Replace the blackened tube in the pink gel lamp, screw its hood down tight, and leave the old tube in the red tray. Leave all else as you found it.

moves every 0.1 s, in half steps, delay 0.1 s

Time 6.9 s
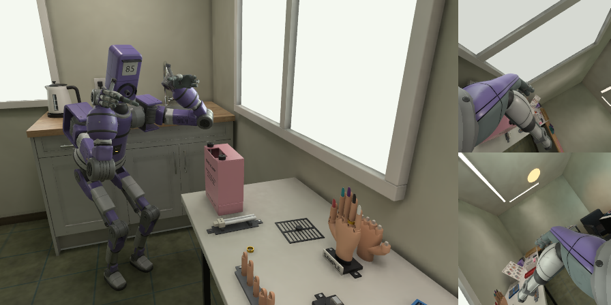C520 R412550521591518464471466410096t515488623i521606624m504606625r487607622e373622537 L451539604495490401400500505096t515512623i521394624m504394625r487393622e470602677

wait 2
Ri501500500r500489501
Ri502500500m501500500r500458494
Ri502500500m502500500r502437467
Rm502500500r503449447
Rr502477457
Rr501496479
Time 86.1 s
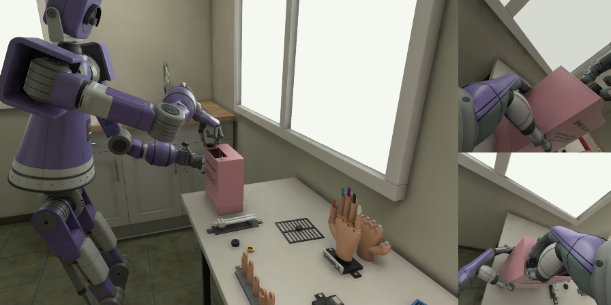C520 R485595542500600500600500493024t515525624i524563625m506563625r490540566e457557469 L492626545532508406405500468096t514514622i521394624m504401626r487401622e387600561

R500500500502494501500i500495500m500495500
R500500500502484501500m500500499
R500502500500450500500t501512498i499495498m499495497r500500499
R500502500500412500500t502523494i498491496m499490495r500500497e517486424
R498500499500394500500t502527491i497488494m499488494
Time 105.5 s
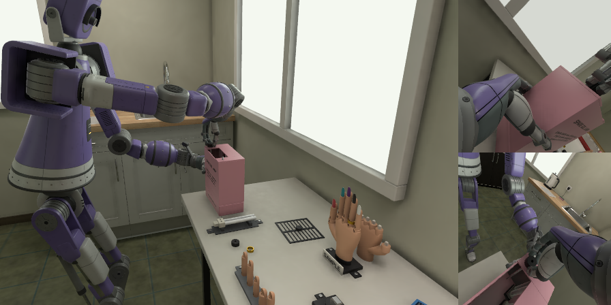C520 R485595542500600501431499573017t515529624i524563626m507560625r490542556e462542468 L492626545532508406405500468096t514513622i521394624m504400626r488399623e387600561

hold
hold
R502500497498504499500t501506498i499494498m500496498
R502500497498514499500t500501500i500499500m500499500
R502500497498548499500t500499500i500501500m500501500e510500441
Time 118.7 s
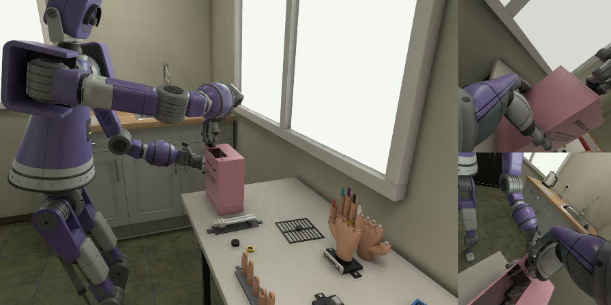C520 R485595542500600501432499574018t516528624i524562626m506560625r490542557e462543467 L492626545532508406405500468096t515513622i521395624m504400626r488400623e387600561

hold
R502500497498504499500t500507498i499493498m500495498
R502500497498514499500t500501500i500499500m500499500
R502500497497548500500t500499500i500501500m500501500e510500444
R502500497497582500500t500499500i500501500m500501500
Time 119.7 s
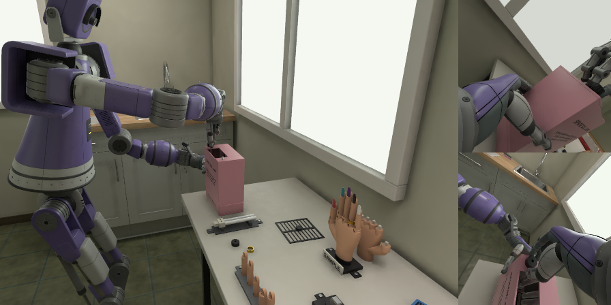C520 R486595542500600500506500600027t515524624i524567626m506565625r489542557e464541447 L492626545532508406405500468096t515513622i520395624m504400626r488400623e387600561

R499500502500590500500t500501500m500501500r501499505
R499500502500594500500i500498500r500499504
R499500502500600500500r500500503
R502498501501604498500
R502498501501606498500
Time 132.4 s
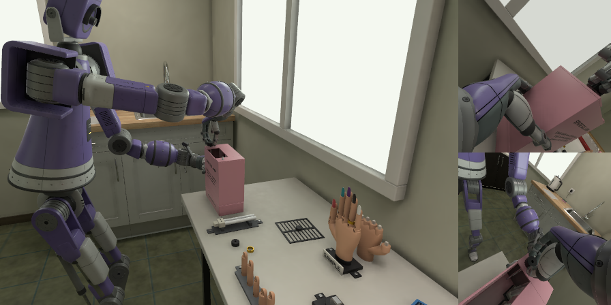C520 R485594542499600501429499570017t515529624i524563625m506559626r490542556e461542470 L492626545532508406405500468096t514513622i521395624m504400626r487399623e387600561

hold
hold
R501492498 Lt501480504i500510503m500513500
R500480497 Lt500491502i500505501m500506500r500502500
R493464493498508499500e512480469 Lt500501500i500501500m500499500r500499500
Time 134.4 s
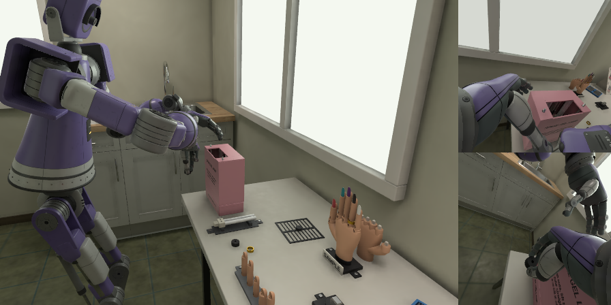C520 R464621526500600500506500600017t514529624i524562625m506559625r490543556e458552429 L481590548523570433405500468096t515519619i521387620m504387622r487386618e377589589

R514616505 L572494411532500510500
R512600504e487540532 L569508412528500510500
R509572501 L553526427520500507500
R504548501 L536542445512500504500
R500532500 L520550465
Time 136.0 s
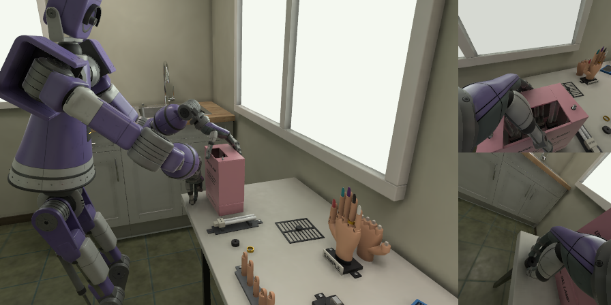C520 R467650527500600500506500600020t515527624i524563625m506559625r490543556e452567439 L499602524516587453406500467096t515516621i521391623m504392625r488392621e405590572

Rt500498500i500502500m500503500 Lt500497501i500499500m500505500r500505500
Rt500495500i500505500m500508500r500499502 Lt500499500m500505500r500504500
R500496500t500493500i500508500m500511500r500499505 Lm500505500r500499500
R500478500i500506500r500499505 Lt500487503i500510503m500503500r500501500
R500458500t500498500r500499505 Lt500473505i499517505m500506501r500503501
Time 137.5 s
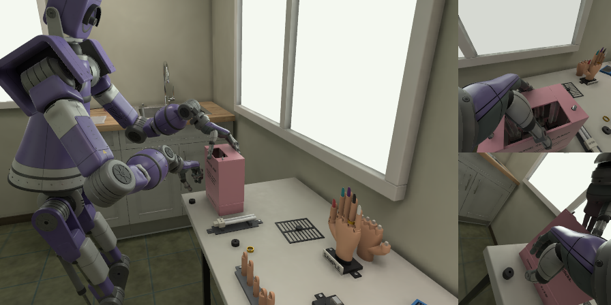C520 R469631523527594519554469578037t515521624i524572625m506572625r490540566e428585421 L499602525516586452405500467096t515512623i522395624m504399626r487398622e405590572

R502476490522548479500e408552523 L501494498
R501476491521548481500 L501482498
R502476490521548481500 L500454500
R501476491521546481500 L500424500
R500480493519540484500 L500404500
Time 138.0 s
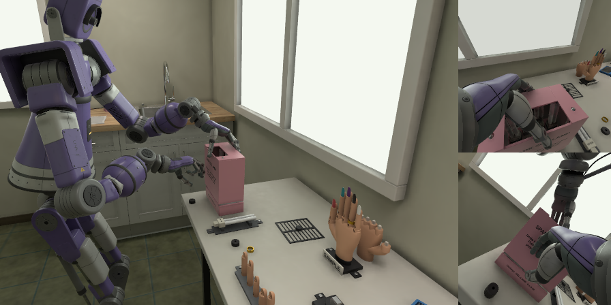C520 R471624519551584520573446542036t515521624i524572625m506572625r490540566e405598427 L499598524516586452405500467096t515511623i522396625m503399626r487398622e407589572

R499486494514532488500 L500394500
R500492497507518493500 L502392501
R499498502502506497500 L500390500
L500390500t500460504i498521504r501505501e559446500
L500394500e556442500
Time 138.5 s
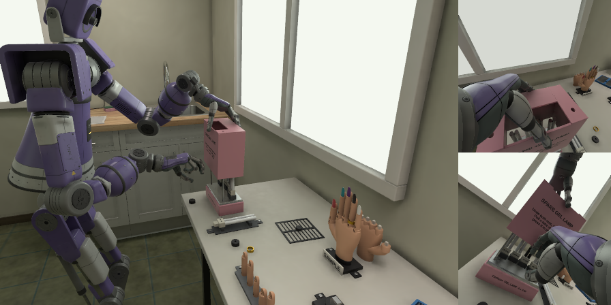C520 R472620518562577516575436518036t515521624i524572625m506572625r490540566e395601435 L499572524516587453406500467096t515511623i522396625m503399626r487398622e420580571

L500410500
L500430500
L500460500
hold
hold
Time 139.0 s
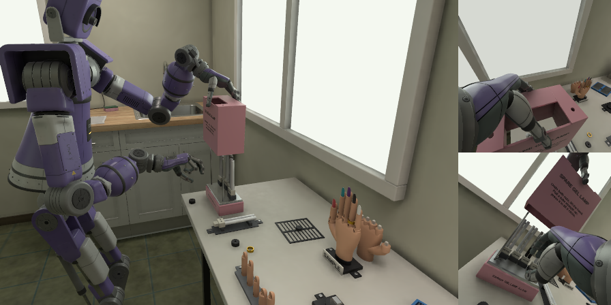C520 R472620518562577516574436519036t515521624i524572625m506572625r490540566e395601435 L499552524516587453406500467096t515511623i521396625m503399626r487398622e431568570

hold
hold
L521482508500496500500
L549468517501492498500i498519504
L578462528500486497500e531442512
L600472536498482499500e531438512
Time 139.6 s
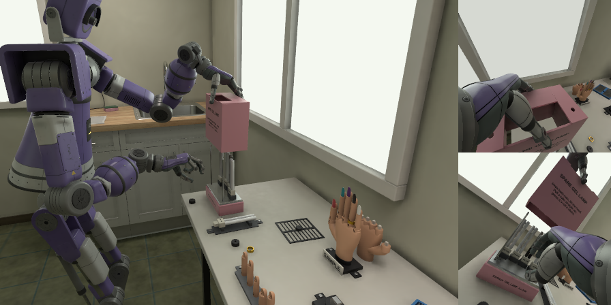C520 R471620518562577516574436519036t515521624i524572625m506572625r490540566e395601435 L503548526518587453406500465096t515511623i521396625m503399626r487398622e434565570

L612484542498480496500e530444499
L612502539498478496500e524450497
L604532536498478496500e516466494
L589564533498482496500e506492487
L558602521500488497500e492530487
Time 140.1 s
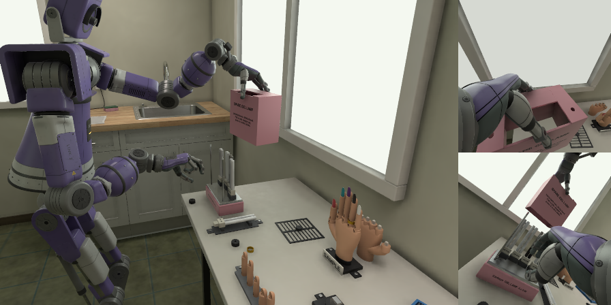C520 R472620518562577516574436519036t515521624i524572625m506572625r490540566e395601435 L531547535527585455414501449096t515511623i521395625m503399626r487398622e440551570

L526622511t499460503r502505501e479554495
L505634503e470566498
L500632500e466562496
L500634500e469556493
L497636500e471550489
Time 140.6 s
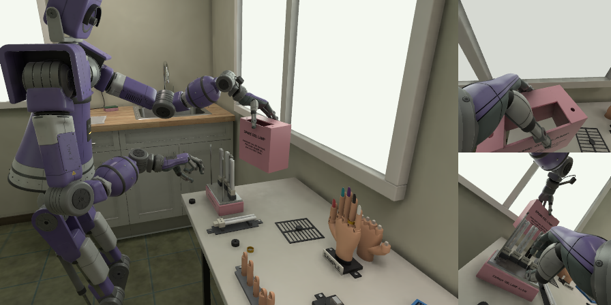C520 R471620518562577516574436519036t515521624i524572625m506572625r490540566e395601435 L539578538530585457416501445096t515510624i521395625m503399626r488398622e436563568

L497620500e476540486
L498598499e484528484
L498572499
L499548502
L500530503
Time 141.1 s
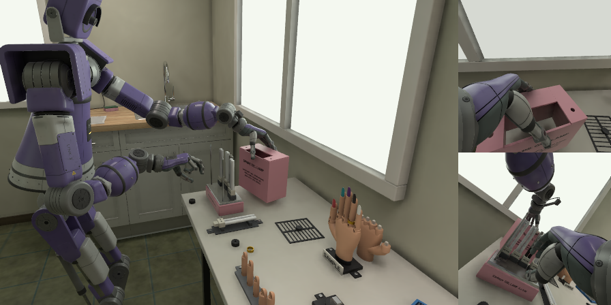C520 R471620518562577516575436519036t515521624i524572625m506572625r490540566e395601435 L539607538530585456416501445096t515510624i521395625m503399626r488398622e430572565

L500528500
L498516499
hold
hold
L500500500
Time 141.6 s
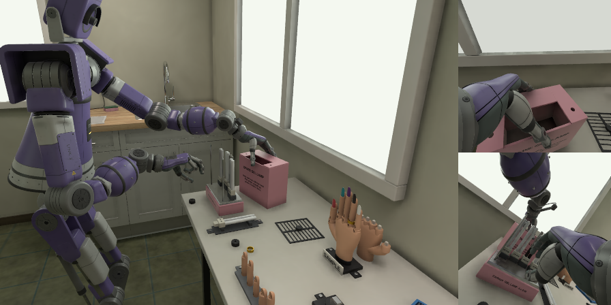C520 R472620518562577516574436519036t515521624i524572625m506572625r490540566e395601435 L539613538530585457416502445096t515510624i521395625m503399626r488398622e430573563

hold
L500502500t500471504i498515503m502511500r500504501
Lt500490502i499505501m501504500r500501500
Lt500501500i500499500m500499500r500499500
Li500498499m500499500r500499500
Lt500501499i500498499m500498500r500498500
Lt499500500i500498499m500498500r500497500
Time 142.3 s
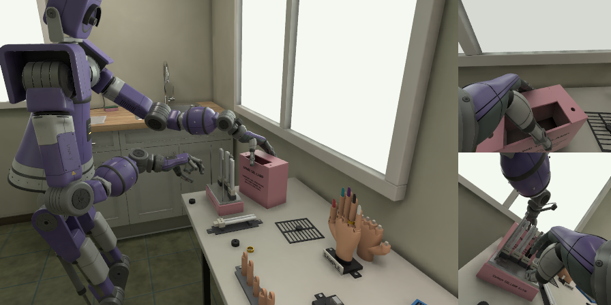C520 R471620518562577516574436519036t515521624i524572625m506572625r490540566e395601435 L539613538530585457417502445096t515514623i521394624m503397625r488397622e430573563

Lt499504498i500495497m500494498r500494498
Lt499508495i500493496m500491496r500491496
Lt500507495i500495497
Lt501502498m501495498
Lt501499501
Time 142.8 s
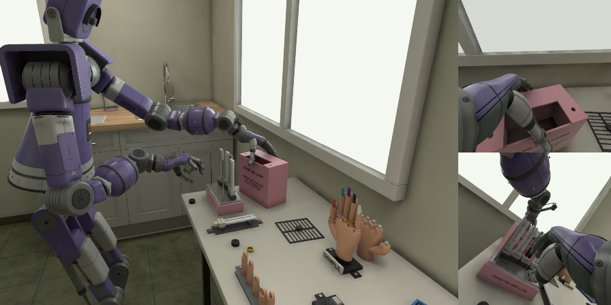C520 R471620518562577516574436519036t515521624i524572625m506572625r490540566e395601435 L539613538530585457417501445096t514521618i521387620m503388622r488387619e430573563

hold
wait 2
Lt500499500
hold
L500496500
L500478500
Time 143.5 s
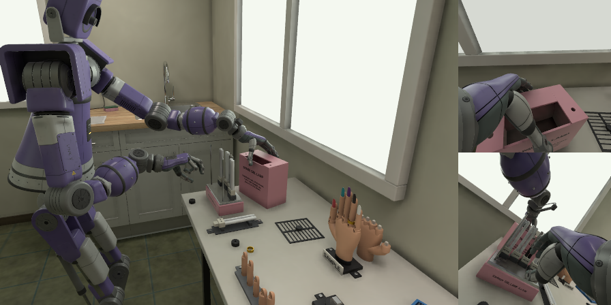C520 R471620518562577516574436519036t515521624i524572625m506572625r490540566e395601435 L539613538530585457417501445096t515519619i521387620m504386622r488386618e430573563

L500458500
L500448500
L500454500
L502470501
hold
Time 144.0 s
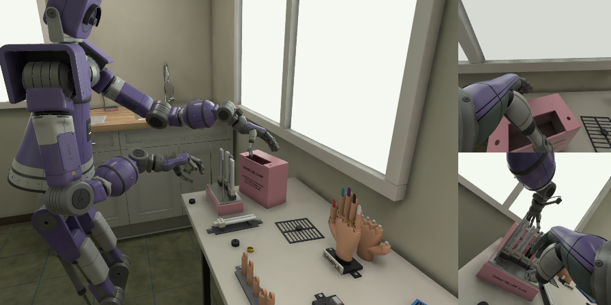C520 R471620518562577516574436519036t515521624i524572625m506572625r490540566e395601435 L539603538530585457417502445096t515519619i521387620m504386622r488386618e431572565

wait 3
Li500501501m500501500r500502500
Lt500498502i501503503m501502501r500523503
Lt500495503i502506504m502505502r500556491
Lt500494503i502507503m502506503r502568460
Lt500495502r502546450
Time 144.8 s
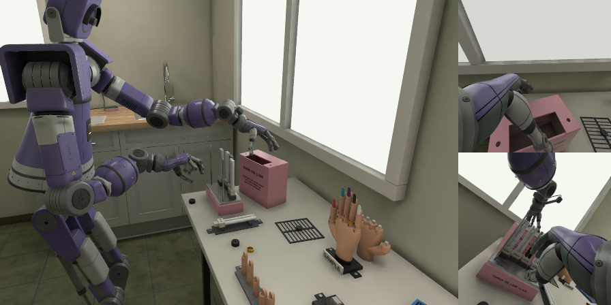C520 R471620518562577516574436519036t515521624i524572625m506572625r490540566e395601435 L539602538530585457417501445096t515517621i522389622m505389623r487413620e431571565

Li501502501r502518463
Lm500501501
Lr501501493
Lr500499495
Rt501501500i500502500
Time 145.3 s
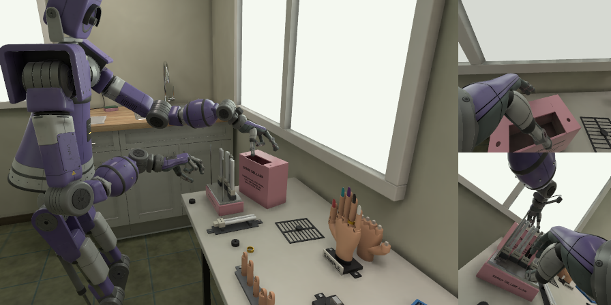C520 R471620518562577516574436519036t515521624i524572625m506572625r490540566e395601435 L539602538530585457417501445096t515512623i524394624m506393625r490461569e431571565

Rt521511499i500512501m500508502r500499503
Rt544530490i502542494m500525504r499502523
Rt550550473i502559480m499556494r496534551
Rt530561459i502549477m498567479r493587540
Rt502555458i500527482m498552474r494597510
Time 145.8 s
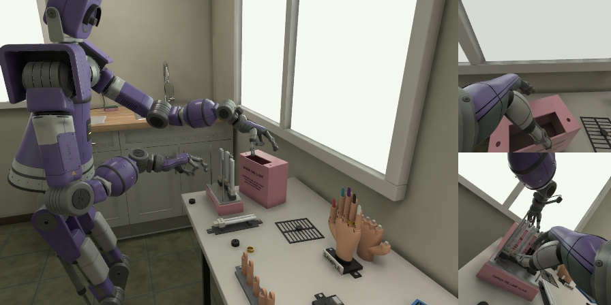C520 R471620518562577516574436519044t558547616i526612620m506600629r489543593e395601435 L539602538530585457417501445096t515512623i524394624m506393625r490460566e431571565

Rt486535474i500510492
Rt495512489i500506494m500503497r499523485
Rt498498502i496489510m499485511r499505495
Rt497483511i491458525m499439521r501472514
Rt484470514i492424525m500405493r504422508
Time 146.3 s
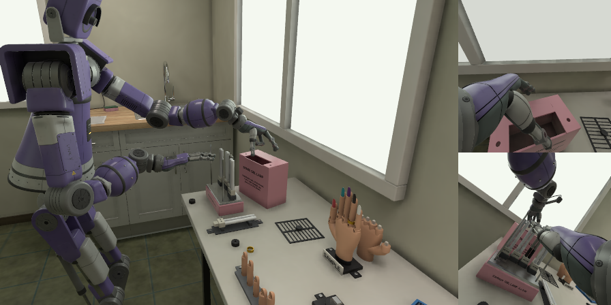C520 R471620518562577516574436519028t563600576i525638603m504646609r483639603e395601435 L539602538530585457417501445096t515512623i524394624m506393625r490460566e431571565

Rt472459506i495428513m502415458r507406471
Rt468460495i499449499m504455451r506434452
Rt476473492m502489471r503477457
Rt488486495i501490497
Rt495497497i501497499m500500497r500500493
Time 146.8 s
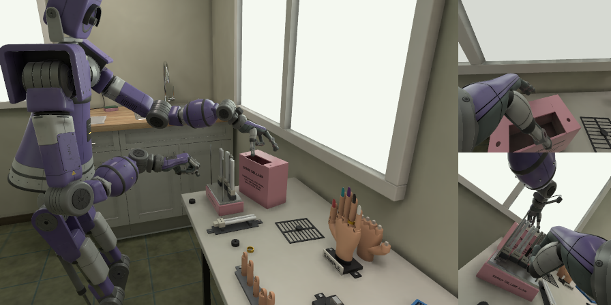C520 R471620518562577516574436519000t528549585i516552626m506544577r490540573e395601435 L539602538530585457417501445096t515512623i524394624m506393625r490460566e431571565

R506504502500504500500t498499499i500498500m500500499 L495496497t500491501i500504501m500504500
R525518510504514501500t498498498i500499500e509504533 L484480491t500486501i500509501m500510500
R547532521508526499500i500499500e515506566 L467464484502502501500t500484501i500512501m500512500
R570548529511538498500t499499499e525504600 L448454473507506505500t500487500i500512500m500512500
R579554531512540501500 L432458465513512506500t500486500i500511500m500512500e484508526
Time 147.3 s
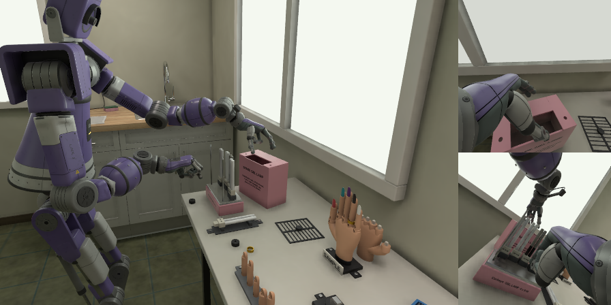C520 R477624520564576512576435509000t521544580i517548625m506544574r490540566e397602442 L535598537530585457416502445081t515499624i524404626m506402625r490460566e429572567

R574544523509530501500 L427474461518516510500t500486500i500511500m500512500
R564534513504518501500 L424488459522520513500t500492500i500511500m500512500
R554526506e548484529 L425502457526522516500t500495500i500511500m500512500
R542518503e549486510 L428508459526522516500i500505500m500505500
R524510500500500500500 L439510465521520515500t500498500i500504500m500505500
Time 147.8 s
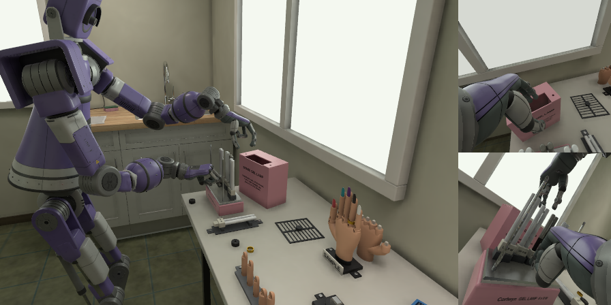C520 R494634525565576502575435488000t521544580i517548624m506544574r490540566e407600462 L516593527517593469410503458047t515483624i524421626m506421626r490460566e426575571

L454508475516516511500t500496499i500503499m500503499
L476502486t500501500i500501500m500501500
Lt500497500i500503500m500502500
L498502499t501486498i499508499m500507498r500500498
L500502500t500500501i499500500m501500500r501500500
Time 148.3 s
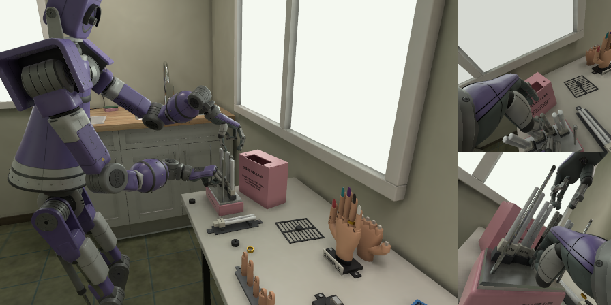C520 R497636525565576502575435488000t521544580i517548624m506544574r490540566e411599462 L506594522508597479405500468040t515481624i524426625m506426625r490460566e425575571

Lt499504500i500497500m500498500r500500501
Lt499508501m500496501r500500501
hold
hold
hold
hold
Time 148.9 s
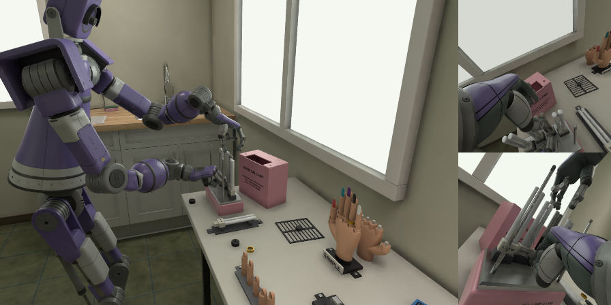C520 R497636525565576502575435488000t521544580i517548624m506544574r490540566e411599462 L506595522507597479405500468040t515481624i524425625m506426625r490460566e425575571

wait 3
R500506497 L498522499t500495500i500504500m500503500
R500510497500498500500 L497544498t500494500i500505500m500504500
R498514499 L497554498m500504500
R500510500 L500542500t500495500i500505500m500504500
R500510500 L499528502t500496500i500505500m500504500
R500510500 L500510500t500496500i500505500m500504500
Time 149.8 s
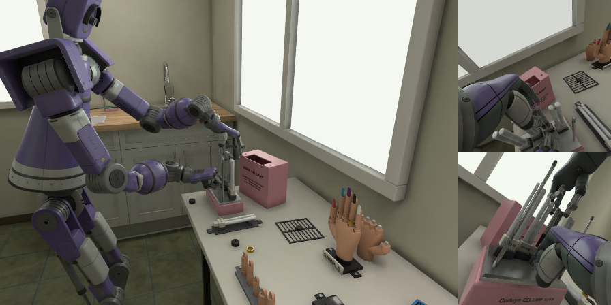C520 R497638524565576503575435489000t521544580i517548624m506544574r490540566e411599462 L506604522507597479405500468029t515475624i524431625m506431625r490460566e422578570

R498508499 Lt500496500i500505500m500504500
R498510499 Lt500496500i500505500m500504500
R498510499 Lt500496500i500505500m500504500
Lt500496500i500505500m500505500
Ri500498499 Lt500496500i500505500m500505500
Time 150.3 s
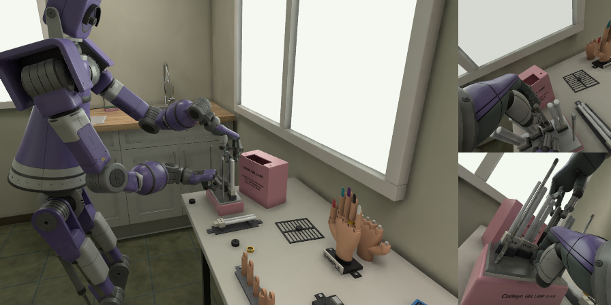C520 R497639525566575503575435489000t521544580i517549625m506544574r490540566e411599462 L506605522508597479405500468016t515469624i524439625m506437625r490460566e422579570

Ri500497499 Lt500495500i500505500m500505500
Lt500495500i500501500m500505500
Lt500498499i500502499m500500499
Ri500497499 Lt502484494i498509497m500507497r500500499
Ri501496499 Lt504470485i497517493m499514492r500500497
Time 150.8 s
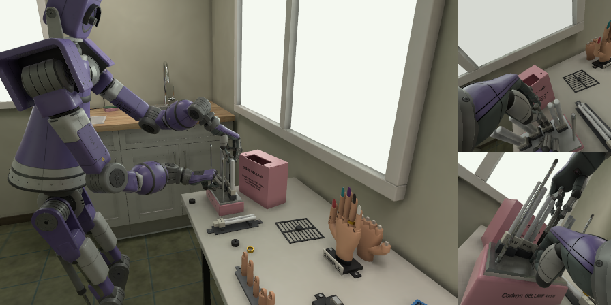C520 R497639525566575503575435489000t521544580i517550625m506544574r490540566e411599462 L506605522507597479405500468008t515465625i524442626m506441625r490460566e422579570

R500510497 Lt506462478i495521490m499519489
Ri501495498 Lt506463480i495521490r500500497
L502496501t507464480m500520489r500500497
R498512499i500494498 Li493512494m503522488
R498514499i501491497 L501492508t511465481r500500497
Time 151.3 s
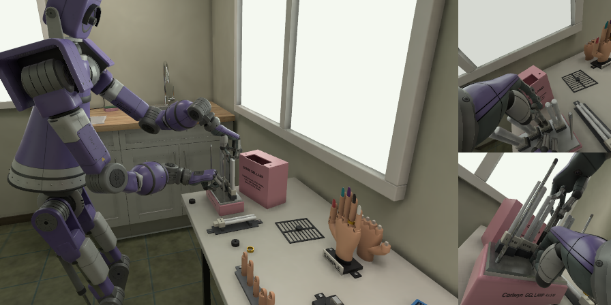C520 R497639525566575503575435489000t521544580i517551625m506544574r490540566e411599462 L506605521507597478405500468000t511461623i526449624m503441625r490459561e422579570

Re511496498 L501488508
R500516497i501492497 L503484507i492514493r500499497
R500518497i501492497e514496498 L504478505500498500500
R496520495e508498499 L500476503t511467481m499523487r500499498
R498520496i501493498 L500480500
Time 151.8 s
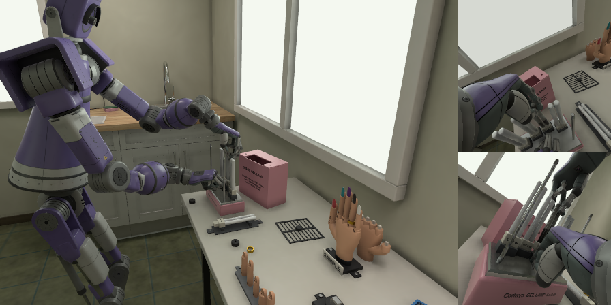C520 R497639525567575503574434489000t521544580i517550625m506544574r490540566e413598462 L506603522507597479405500468000t511458622i526453622m506441625r490459558e422578570

R498516496 L503478500t513467481i494510495m499524486r500499499
R498510496i501492497 L500476500t511466480i493512494m499525485r500499499
R501494496i502489496 L503468500t507469482i493513494r500499499e513488506
R495478494 L503464500t505471483m499522487e514484505
R466462493499496502500i502490496 L501464498i493516492m499520489e513484502
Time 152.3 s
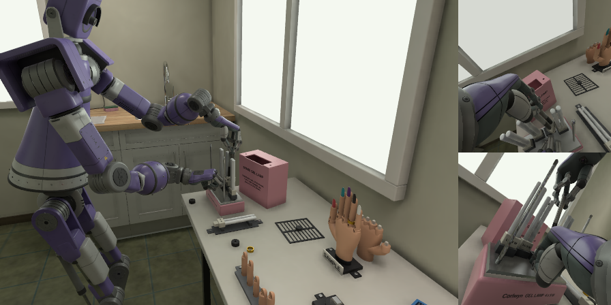C520 R497638525566575503575435489000t521544580i517546624m506544574r490540566e413598461 L506596522507598479405500467000t517454621i525451624m505444624r490457556e425576571

R435446491497490500500i500499500 L497462498t503469482i494516492
R407440479493474500500i499505502 L497468498t503469481i494517491m499521488
R401436470488460499500i499506502 L500474497
R414446469488460499500 L500486497t504469481
R438460476490470500500i499503501
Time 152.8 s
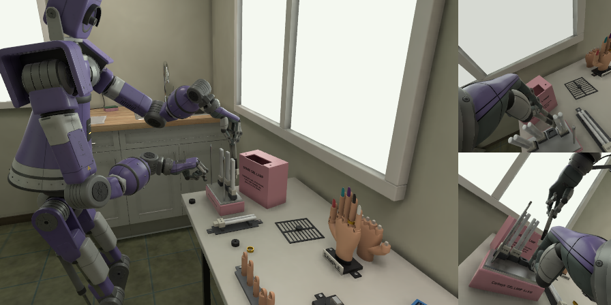C520 R478624520564576512576435508000t521544580i518546624m506544574r490540566e404601443 L506588522508598479405500467000t517454622i524450624m506443625r490457556e428573571

R466480489494482501500
R488494496
R498500499
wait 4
Rt500500508i499508502m500500504
Rt498492529i500527505m499504522
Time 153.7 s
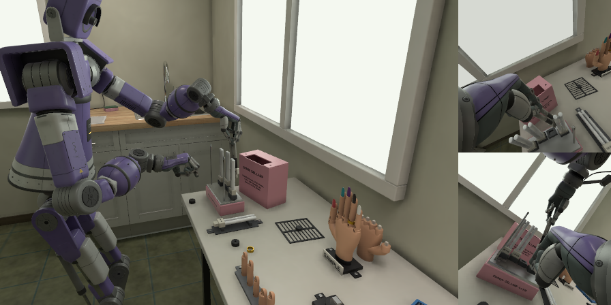C520 R472620518562577516575436519000t521544580i517548625m506544574r490540566e402600432 L506588522507598479405500467000t517454622i524450624m505443625r490457556e428572571

Rt496468542i504545502m499527543
Rt495449534i504545498m500552544
Rt496454515i506532495m501556527
Rt498472500i504516496m501536507
Rt499489498m501517500 Lt503470480i495516491
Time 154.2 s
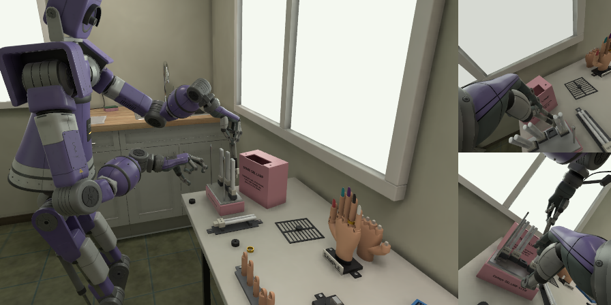C520 R472620518562577516575436518081t516499626i521600626m505589625r490540566e402600432 L506588522507598479405500467000t517454622i524450624m505443625r490457556e428572571

hold
Lt503471480i496515492
L501500498i496517491
Lt504471481m500523487
hold
